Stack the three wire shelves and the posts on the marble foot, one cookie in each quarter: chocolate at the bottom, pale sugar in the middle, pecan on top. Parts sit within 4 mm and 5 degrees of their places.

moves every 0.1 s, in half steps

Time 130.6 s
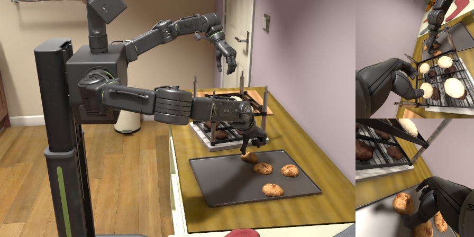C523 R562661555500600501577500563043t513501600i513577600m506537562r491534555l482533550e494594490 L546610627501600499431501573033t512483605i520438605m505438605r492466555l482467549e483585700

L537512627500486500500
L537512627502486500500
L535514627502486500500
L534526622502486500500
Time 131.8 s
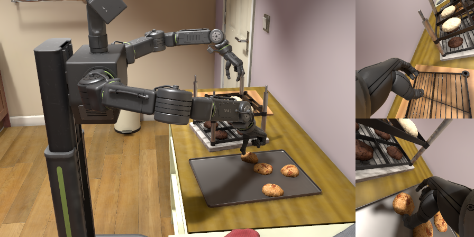C523 R562661555500600500577500563043t513501600i513577600m506537562r491534555l482533550e494594490 L563637683500600500418500558033t512483605i520438605m505438605r492466555l482467550e472598709

L511602543500494500500
L505586524
L502562511
L498536502
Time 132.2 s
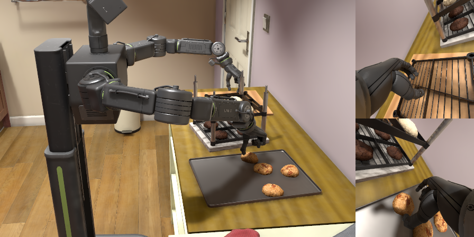C523 R562661555500600500577500563043t513501600i513577600m506537562r491534555l482533550e494594490 L565653689500600499417500555033t512483605i520438605m505438605r492466555l482467550e473604709

hold
hold
L498498500
hold
hold
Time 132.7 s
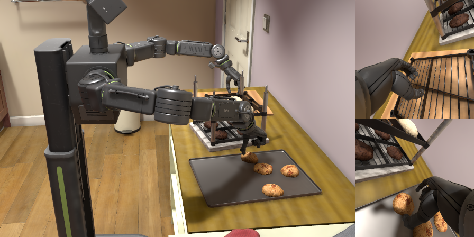C523 R562661555500600500577500563043t513501600i513577600m506537562r491534555l482533550e494594490 L565655690500600500417500555033t512483605i520438605m505438605r492466555l482467550e472604709

L497510497
L497524495502500498500
L497538495
L497544497
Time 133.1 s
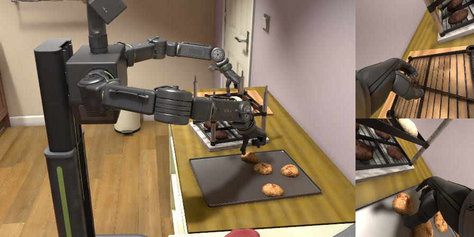C523 R562661555500600500577500563043t513501600i513577600m506537562r491534555l482533550e494594490 L564659689500600501417500555033t512483605i520438605m505438605r492466555l482467550e473606709

L497540497
L496532499
L498518498
hold
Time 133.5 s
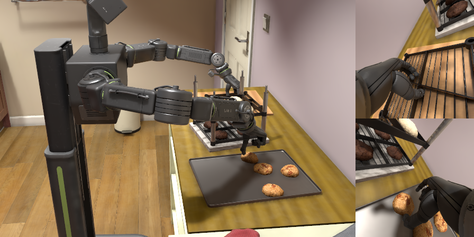C523 R562661555500600500577500563043t513501600i513577600m506537562r491534555l482533550e494594490 L564665689500600501417500555033t512483605i520438605m505438605r492466555l482467550e473608708

hold
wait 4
L497496495
hold
hold
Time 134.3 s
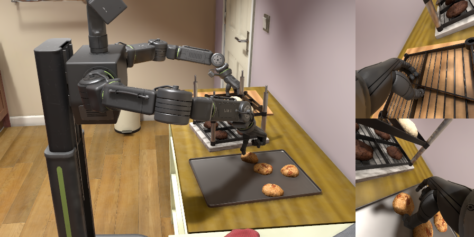C523 R562661555500600500577500563043t513501600i513577600m506537562r491534555l482533550e494594490 L564665689500600501417500555033t512483605i520438605m505438605r492466555l482467550e473608708

hold
hold
L498496500t500495500i500504500m500505500
L498494500
Lt500495500i500504500m500505500
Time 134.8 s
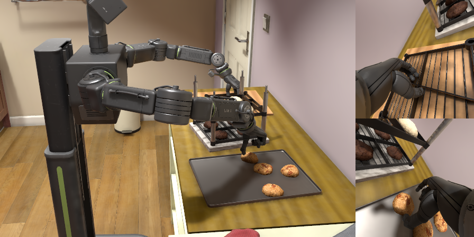C523 R562661555500600500577500563043t513501600i513577600m506537562r491534555l482533550e494594490 L564664689500600501417500555025t512479605i520441605m505442605r492466555l482467550e473608708

Lt500495500i500504500m500505500
Lt500496500i500504500m500505500
Lt500496500i500504500m500505500
Lt500495500i500504500m501505500
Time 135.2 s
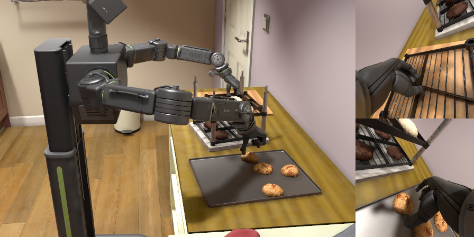C523 R562661555500600500577500563043t513501600i513577600m506537562r491534555l482533550e494594490 L564664689500600501417500555016t512475605i520446605m505448605r492466555l482467550e473608708

Lt500495500i500504500m501505500
Lt500497500i500504500m500505500
Li501500500m500501500
Lt501493498i500502499m499502498l500500499
Lt502488496i499504498m500504497r500500498l500500498
Ll501500498
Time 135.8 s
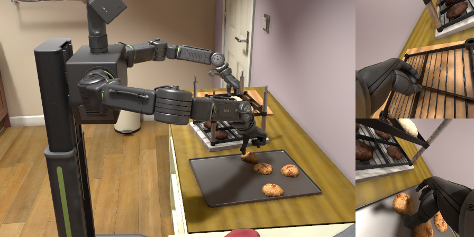C523 R562661555500600500577500563043t513501600i513577600m506537562r491534555l482533550e494594490 L564664689500600501417500555010t512472604i520448605m505451605r492466555l482467549e473608708

L498496498t502492498i499503499m500504499r500500497l501500498
L498486498i500502500l501500498
L498474498t501495499i500502500r500500498l500500498
L498450500t501495498m499504498r500500498l500500498
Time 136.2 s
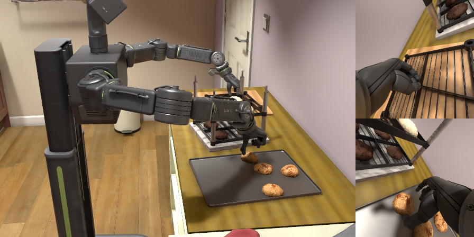C523 R562661555500600500577500563043t513501600i513577600m506537562r491534555l482533550e494594490 L565662689500600501417500555001t513466603i519451604m506453605r492466552l482467547e473607708

L496426499t500495498i500503499m499504498r500500498l500500498e497470503
L496404499t500495498i500503499r500500498
L498390498t499503503i501501501m500502502r500500505l500500504
L498382498
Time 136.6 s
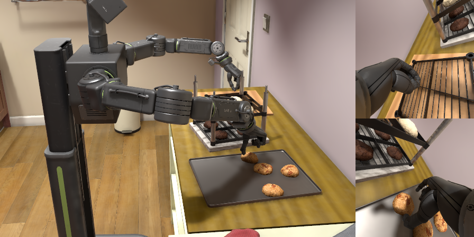C523 R562661555500600500577500563043t513501600i513577600m506537562r491534555l482533550e494593490 L564648689501600501417500555000t513463602i520453604m505456604r492467551l482467546e472602709

L499378496t499502502i500501501m501502501l500500504
L496378489t500498500i500504500
L495390485i500504500
L495428487t500498500i500504500
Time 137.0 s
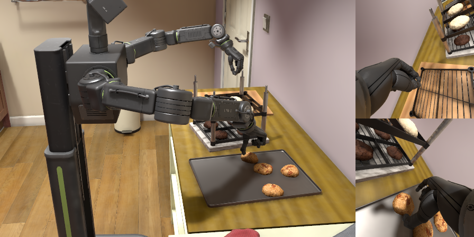C523 R562661555500600500577500563043t513501600i513577600m506537562r491534555l482533550e494594490 L564628688501600501417500555000t513465605i520455605m506457605r492467556l482467550e473596709

L495464493t500495499i499501500m499503499r500500499
Lt500495498i499501499m499504499r500500498l500500498e503490497
Lt500494498r500500497
Li500502499
